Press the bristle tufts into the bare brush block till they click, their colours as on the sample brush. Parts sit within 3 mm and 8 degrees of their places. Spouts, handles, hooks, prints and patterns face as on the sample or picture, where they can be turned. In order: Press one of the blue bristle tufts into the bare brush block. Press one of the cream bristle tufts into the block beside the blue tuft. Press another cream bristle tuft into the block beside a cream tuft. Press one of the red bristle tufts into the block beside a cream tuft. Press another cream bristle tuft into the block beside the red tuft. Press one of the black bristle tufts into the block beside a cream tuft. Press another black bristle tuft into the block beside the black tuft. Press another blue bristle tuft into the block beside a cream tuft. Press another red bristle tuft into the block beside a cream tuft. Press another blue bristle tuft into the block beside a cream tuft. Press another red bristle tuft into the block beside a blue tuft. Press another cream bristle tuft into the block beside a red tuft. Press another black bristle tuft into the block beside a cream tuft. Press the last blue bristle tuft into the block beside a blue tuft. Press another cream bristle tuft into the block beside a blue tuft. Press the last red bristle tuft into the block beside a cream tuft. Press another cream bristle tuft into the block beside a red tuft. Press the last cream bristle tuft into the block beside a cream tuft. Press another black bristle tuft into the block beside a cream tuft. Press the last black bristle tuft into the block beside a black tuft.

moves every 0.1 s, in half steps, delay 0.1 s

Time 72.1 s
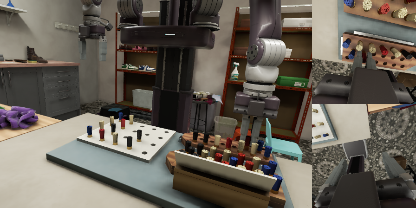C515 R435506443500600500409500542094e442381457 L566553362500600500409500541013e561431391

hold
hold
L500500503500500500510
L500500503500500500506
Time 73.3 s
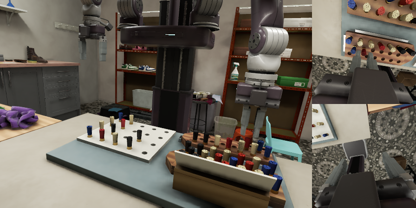C515 R435506443500600500409500542094e442381457 L566546362500600500409500541018e561425392

L501504502
L500506503
L500508503
L498512501
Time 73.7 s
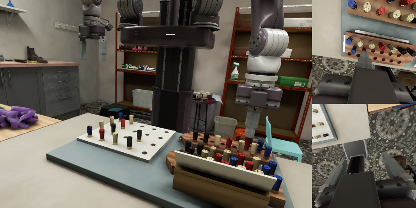C515 R435506443500600500409500542094e442381457 L566547362500600500409500541000e561425392

L498516501
L500518503
L500524503
L500530503
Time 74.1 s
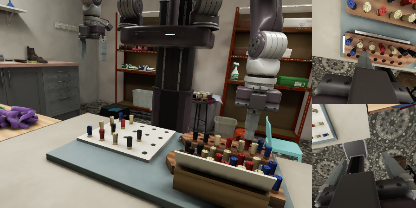C515 R435506444500600499409500542094e442381457 L566548362500600499409501540000e561427391

L500532503
L500532503
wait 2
L501502504
L498476504
